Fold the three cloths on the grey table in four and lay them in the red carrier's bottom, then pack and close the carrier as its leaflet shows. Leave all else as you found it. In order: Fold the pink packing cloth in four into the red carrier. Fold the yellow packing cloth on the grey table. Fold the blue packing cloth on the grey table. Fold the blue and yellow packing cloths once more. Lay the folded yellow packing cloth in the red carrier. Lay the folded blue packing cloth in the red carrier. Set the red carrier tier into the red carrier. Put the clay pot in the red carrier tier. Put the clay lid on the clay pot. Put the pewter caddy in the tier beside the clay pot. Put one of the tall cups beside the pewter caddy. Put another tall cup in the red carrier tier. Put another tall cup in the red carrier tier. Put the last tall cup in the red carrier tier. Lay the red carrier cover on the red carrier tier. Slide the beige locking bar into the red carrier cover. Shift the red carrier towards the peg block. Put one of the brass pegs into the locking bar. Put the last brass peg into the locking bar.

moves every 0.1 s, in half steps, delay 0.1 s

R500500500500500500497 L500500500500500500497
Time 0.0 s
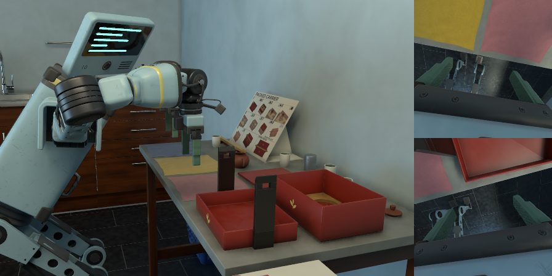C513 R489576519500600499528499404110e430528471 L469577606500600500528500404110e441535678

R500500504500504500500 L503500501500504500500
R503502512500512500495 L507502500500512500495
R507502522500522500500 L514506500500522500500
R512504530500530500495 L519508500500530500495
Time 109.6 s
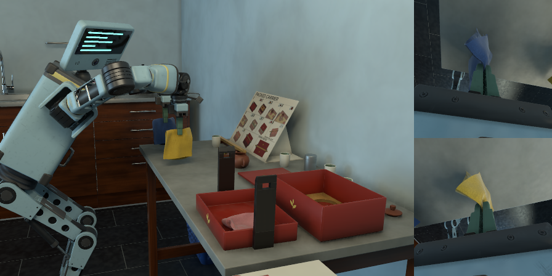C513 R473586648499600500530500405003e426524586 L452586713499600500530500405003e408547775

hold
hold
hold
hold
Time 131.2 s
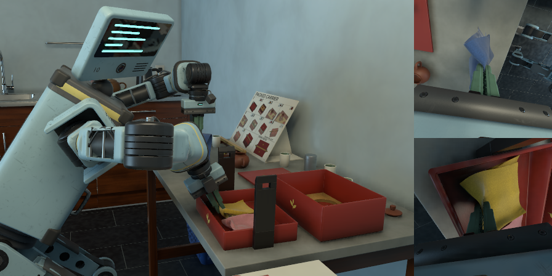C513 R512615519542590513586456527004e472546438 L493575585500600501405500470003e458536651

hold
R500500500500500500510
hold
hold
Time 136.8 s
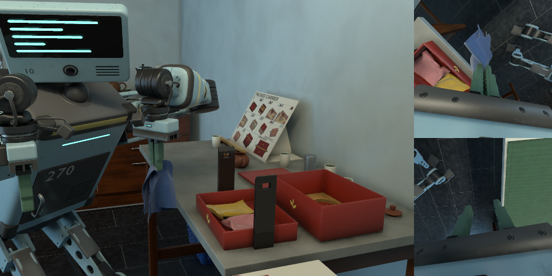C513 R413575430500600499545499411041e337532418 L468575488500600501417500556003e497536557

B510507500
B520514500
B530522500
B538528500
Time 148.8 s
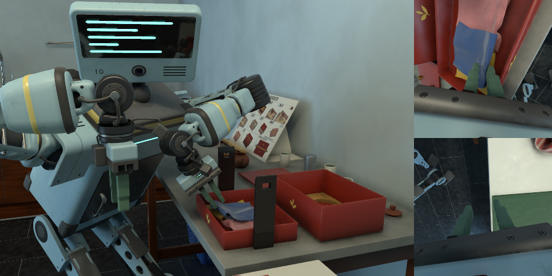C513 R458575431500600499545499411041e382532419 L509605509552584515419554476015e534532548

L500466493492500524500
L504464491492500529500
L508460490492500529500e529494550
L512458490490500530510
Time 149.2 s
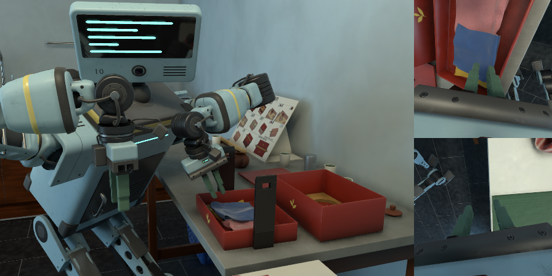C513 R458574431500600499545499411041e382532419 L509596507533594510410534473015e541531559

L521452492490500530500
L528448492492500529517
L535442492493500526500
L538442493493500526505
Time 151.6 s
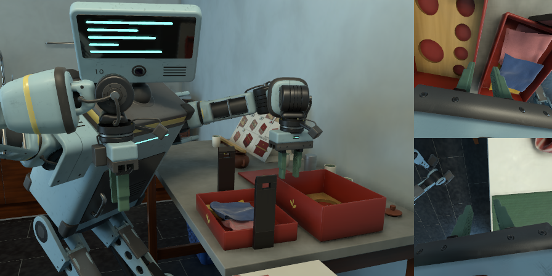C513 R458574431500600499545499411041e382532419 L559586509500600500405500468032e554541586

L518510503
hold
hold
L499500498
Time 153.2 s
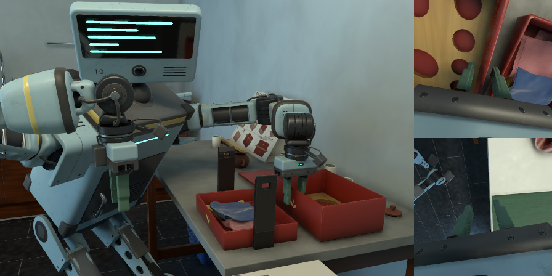C513 R458575431500600499545499411041e382532419 L562606509500600500405500468032e556551587

L500528500
L500524500
L500514500
L500508500
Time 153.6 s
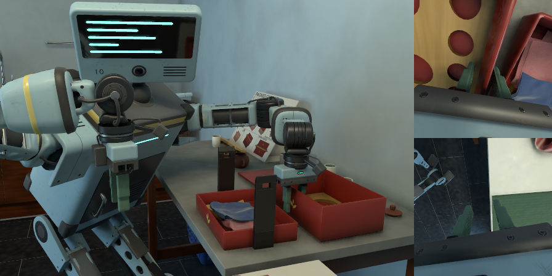C513 R458574431500600499545499411041e382532419 L562611509500600500405500468032e556553587

hold
hold
hold
L500500500500500500489
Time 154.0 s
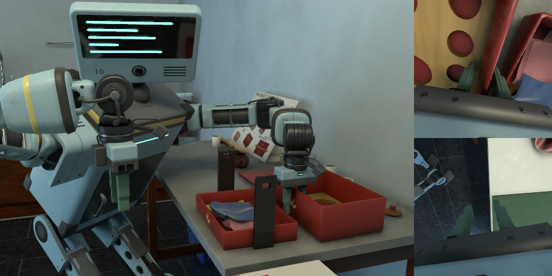C513 R458575431500600499545499411041e382532419 L562612509500600500405500468032e556554587

hold
hold
hold
L500500500500500500491
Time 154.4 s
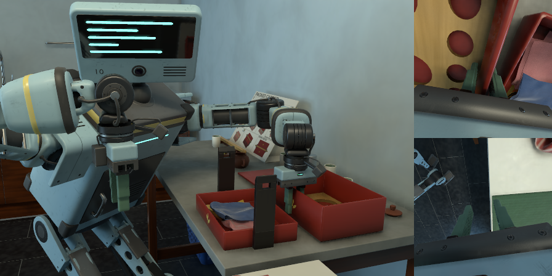C513 R458575431500600499545499411041e382532419 L562612509500600500405500468021e556554587

hold
hold
hold
hold
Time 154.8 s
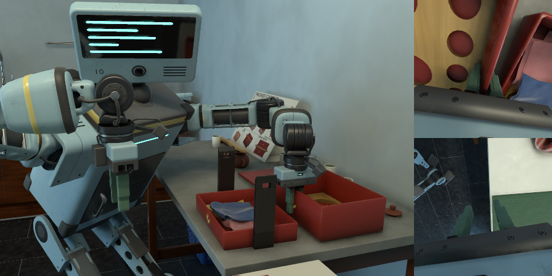C513 R458575431500600499545499411041e382532419 L562612509500600500405500468012e556554587

hold
L500500500500500500488
hold
hold
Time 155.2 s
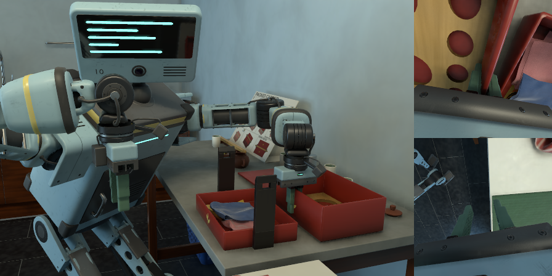C513 R458575431500600499545499411041e382532419 L562612509500600500405500468006e556554587

hold
hold
hold
L500496500
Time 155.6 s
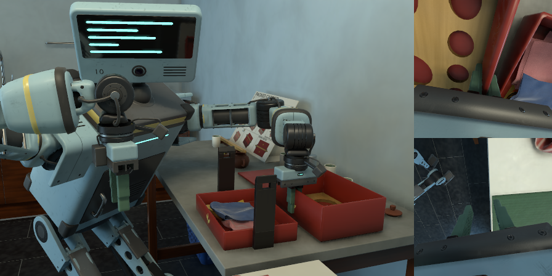C513 R458575431500600499545499411041e382532419 L562612509500600500405500468006e556554587

L500490500
L500484500
L500478500
L501472502
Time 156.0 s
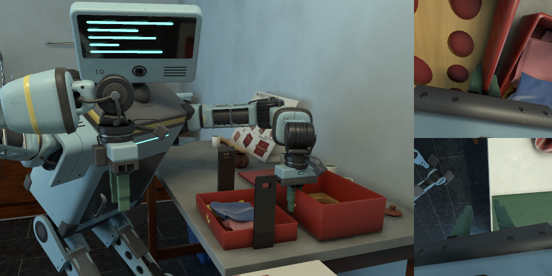C513 R458575431500600499545499411041e382532419 L562610509498600499405497468006e556553587

L501466502
L500456500503500493500
L500452500502500492500
L501452502502500492500e497474499
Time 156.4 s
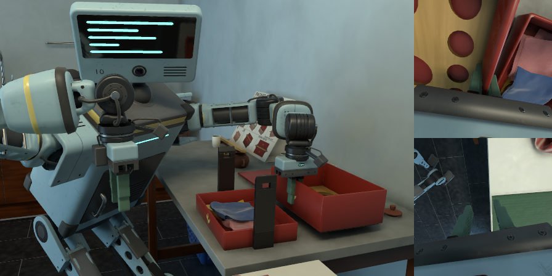C513 R458575431500600499545499411041e382532419 L562603509498600500406498467006e556551587

L500456504e496474500
L501454502e494470499
L499456503e496476500
L500462500e496480500
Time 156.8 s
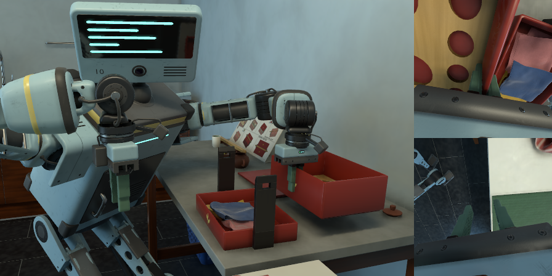C513 R458575431500600499545499411041e382532419 L562595510499600500406499467006e555547587

L500472500e496482500
L501486502e497490499
L501490502e498494501
Le499496498
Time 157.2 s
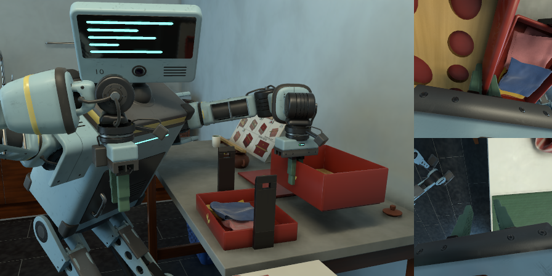C513 R458574431500600499545499411041e382532419 L562591510499600500405499467006e555544587

hold
L500496500503500493500
hold
L500492500
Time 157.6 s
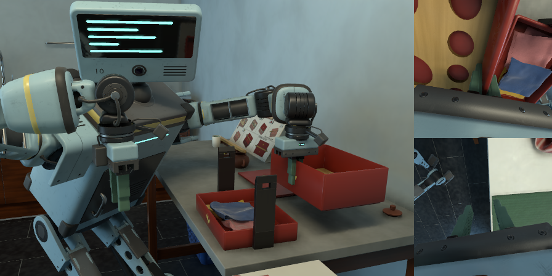C513 R458575431500600499545499411041e382532419 L562591510500600500406500467006e555544587

L498482501
L497472502
L493458504500502493500
L492448505e493472504
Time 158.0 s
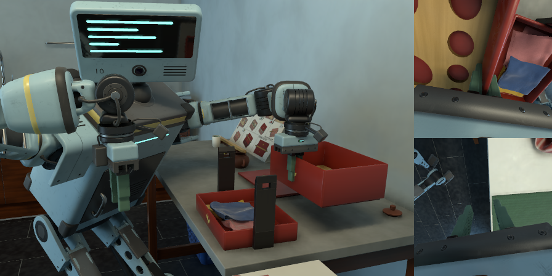C513 R459575431500600499545499411041e382532419 L561586510500600500405500468006e554542587

L490442506503502493500e491468501
L489442505503502493500e491468496
L488444503e491470501
L484448505501502494500e491472501
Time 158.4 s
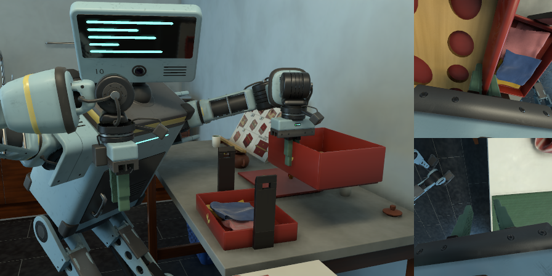C513 R458574431500600499545499411041e382532419 L558575511501600500405501469006e553537587

L478454502e491476501
L471460502503504493500e491476496
L461466499e491478496
L456470497501502494500e491478496
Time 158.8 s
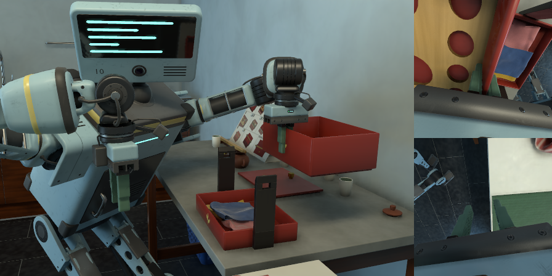C513 R458575431500600499545499411041e382532419 L552567512501600500404501470006e551532587

L454472498e491478496
L454472498501502494500e491480496
L452476495e490482492
L451480493e490482488
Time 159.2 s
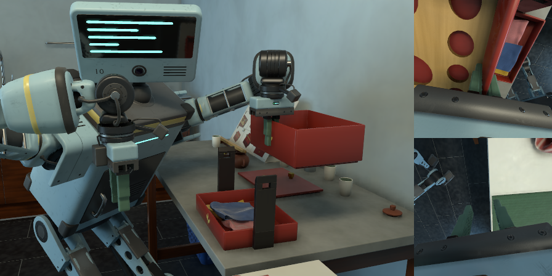C513 R458575431500600499545499411041e382532419 L543563511501600500404501471006e550530586

L451484491502502496500e490482488
L450488489e490484488
L451492486e489486483
L451496486e487484480
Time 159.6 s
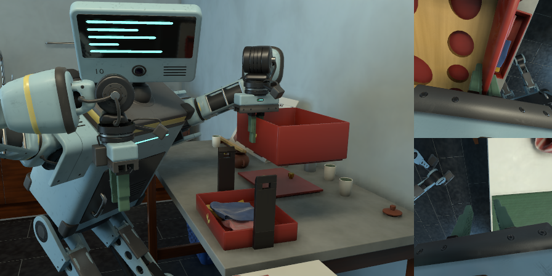C513 R458575431500600499545499411041e382532419 L531561509501600500404501471006e548527581

L451496486e487484480
L451496486e488488477
L450496484e487488475
L450496484e484484475
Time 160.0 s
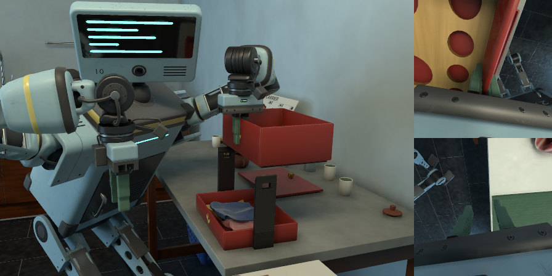C513 R458575431500600499545499411041e382532419 L521561506501600500404501471006e546525578

L450496484e482482476
L450496484e481484474
L451496486e481484474
L453494485e481486474
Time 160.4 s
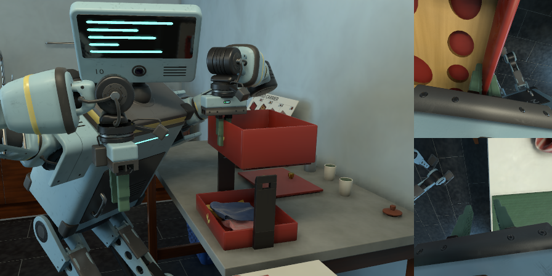C513 R458575431500600499545499411041e382532419 L510562503500600500404500471006e543523572

L462496489e482486478
L471496492e486488485
L486494497e491490494
Le496492500
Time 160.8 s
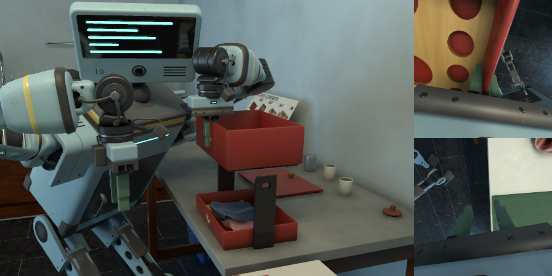C513 R458574431500600499545499411041e382532419 L502562500500600500404500472006e540521567

hold
hold
L500500500
L500506500
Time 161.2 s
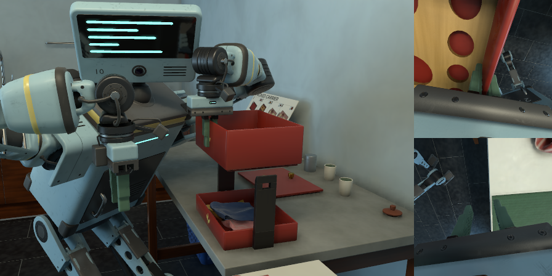C513 R458575431500600499545499411041e382532419 L502562500500600500404500472006e540521567

L500512500
L501514502e502502503
L501516502e502502503
L500516500e504504502
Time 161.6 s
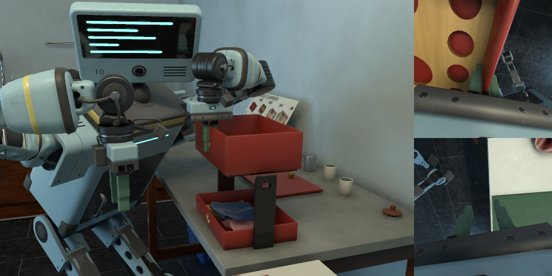C513 R458575431500600499545499411041e382532419 L502566500500600500404500472006e541523566

L500516500e503502501
L500516500e502500503
L500512500e501500502
L500506500
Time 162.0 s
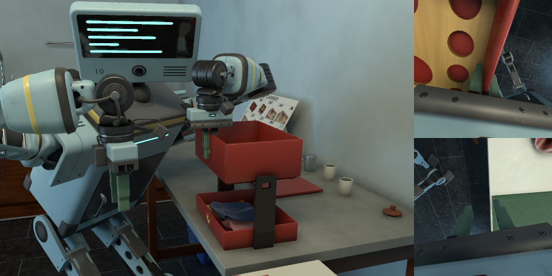C513 R458575431500600499545499411041e382532419 L502571500500600500404500472006e542525566

hold
L501496502
hold
hold
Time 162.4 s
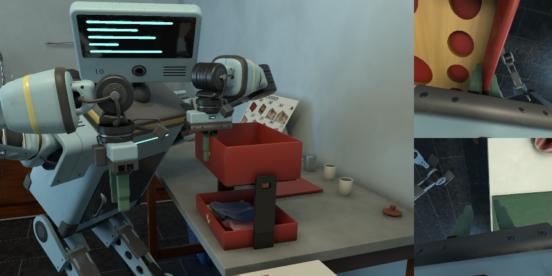C513 R458575431500600499545499411041e382532419 L502571500501600500404501472006e542525566

L500504500
L500512500
L501524502e503504501
L501530502e506510501
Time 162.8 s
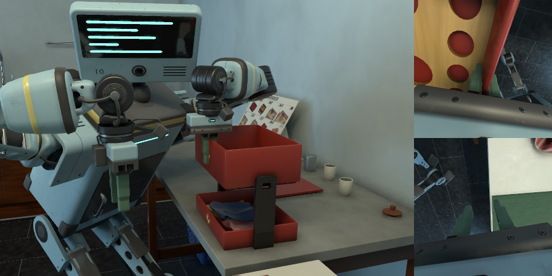C513 R458575431500600499545499411041e382532419 L502574500501600500404501472006e542526566

L501534502e506514498
L500532500e505512497
L502532499e503508498
L500534500e503508498
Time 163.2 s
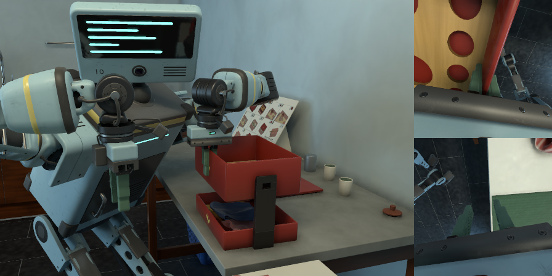C513 R458574431500600499545499411041e382532419 L502582500500600500404500472006e544530565

L501534502e503508498
L500532500e504512495
L500534500e502508496
L500534500e502508496
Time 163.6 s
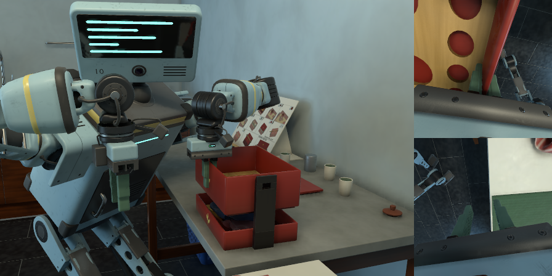C513 R458574431500600499545499411041e382532419 L502591500500600500404500472006e545534565

L501524502e502508496
L501514502e501502497
L500506500e499496498
Le497492499
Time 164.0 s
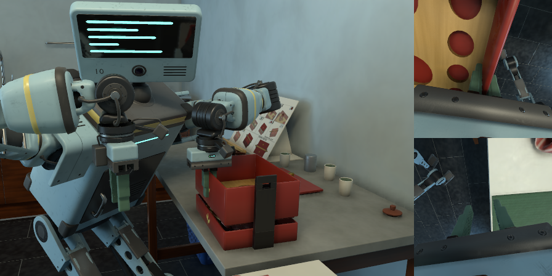C513 R458575431500600499545499411041e382532419 L502597500500600500404500472006e546538564

hold
hold
L501496502
L503498501e501496502
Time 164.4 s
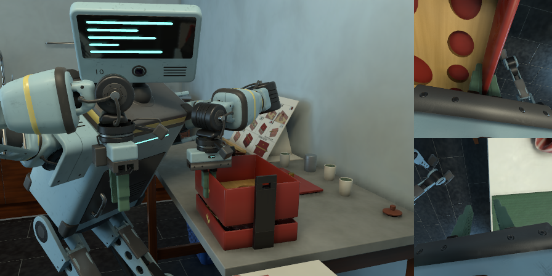C513 R458575431500600499545499411041e382532419 L502597500501600500404501472006e546538564

L503500501e502496503
L501502502e500496500
L501502502e500496500
L501502502e497490499
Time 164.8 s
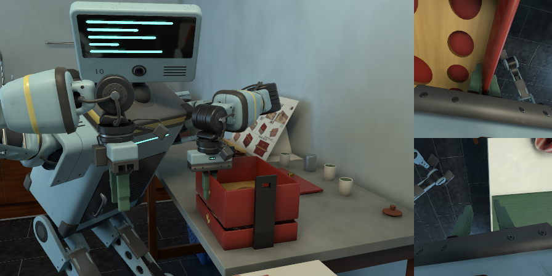C513 R458575431500600499545499411041e382532419 L502598500500600500404500472006e546538564

L501502502e496490498
L500500500e499494498
L500500500e500494500
Le499496498
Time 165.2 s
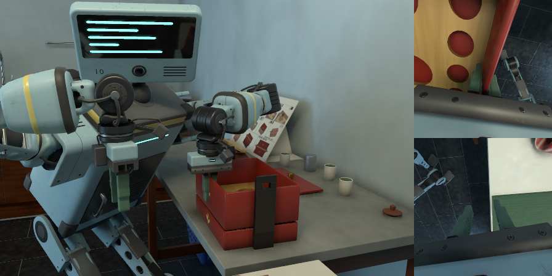C513 R458574431500600499545499411041e382532419 L502600501500600500404500472006e546539564

Le497494499
L502494499e499494498
Le496488498
hold
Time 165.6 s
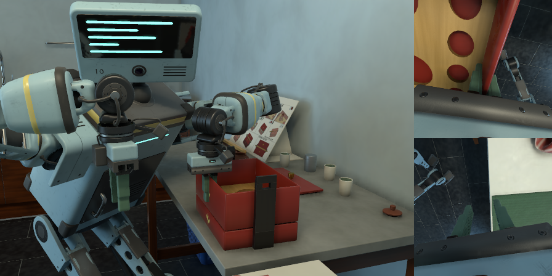C513 R458574431500600499545499411041e382532419 L502600500500600500404500472006e547540564

hold
hold
L500496500
L500498500
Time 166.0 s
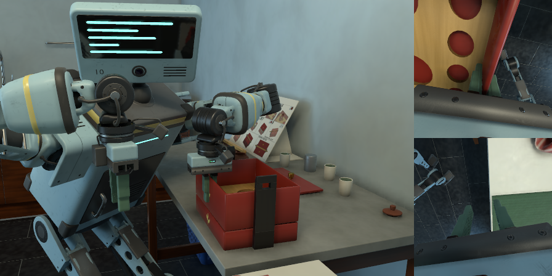C513 R458575431500600499545499411041e382532419 L502600500500600500404500472006e546539564

L500500500
hold
L501498502
hold
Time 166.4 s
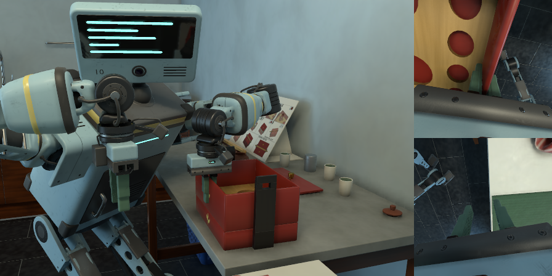C513 R458575431500600499545499411041e382532419 L502601500501600500404501472006e546539563

hold
L501502502500500500510
L501502502500500500504
hold
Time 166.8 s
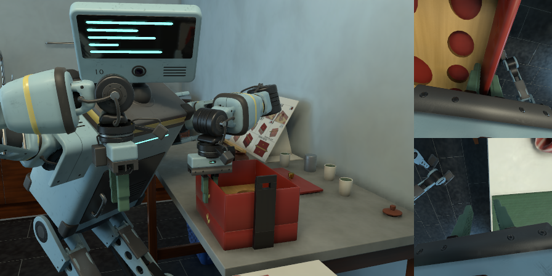C513 R458575431500600499545499411041e382532419 L502601501499600499404499472013e547540564

L500502500
L500502500502500499510
hold
L500500500
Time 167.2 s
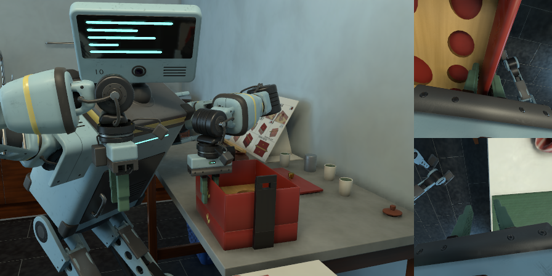C513 R458575431500600499545499411041e382532419 L502601501500600500404500472020e547540564

hold
L500500500500500500510
hold
hold
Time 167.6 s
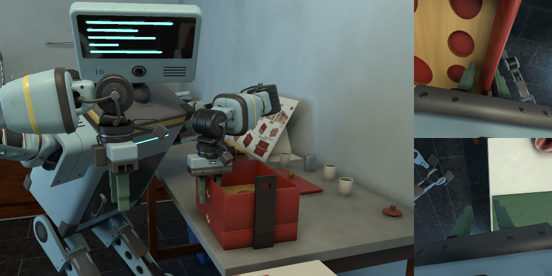C513 R458575431500600499545499411041e382532419 L502601501500600500404500472030e547540564

hold
hold
hold
L500488500e498484504
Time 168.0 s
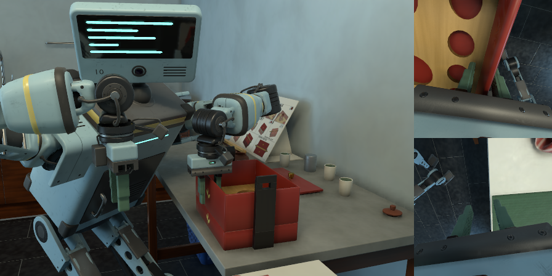C513 R458575431500600499545499411041e382532419 L502601501500600500404500472030e547540564

L500474500e496478505
L500458500
L500448500
L500444500
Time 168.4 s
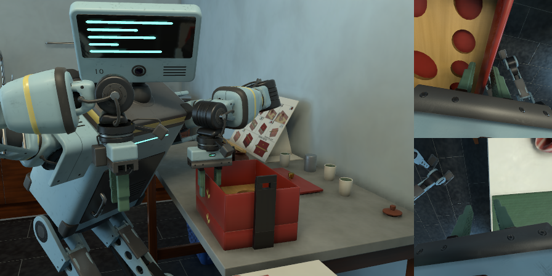C513 R458575431500600499545499411041e382532419 L502594500500600500404500472030e546536564

L500444500
L505446504
L511448507500500500512
L522452517
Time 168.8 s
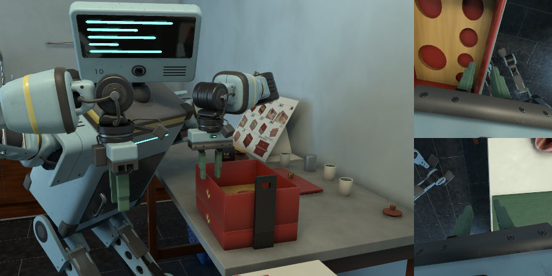C513 R458575431500600499545499411041e382532419 L503582501500600500404500472030e545531566

L533458526500500500519e508482540
L544462532e511486547
L547464534500500500506e512490549
L540470529
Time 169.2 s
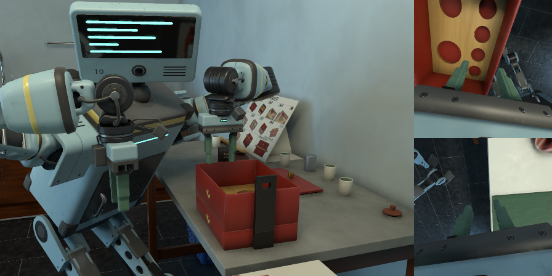C513 R458575431500600499545499411041e382532419 L511573507500600500404500472060e546527574

L527480521
L514490510
hold
hold
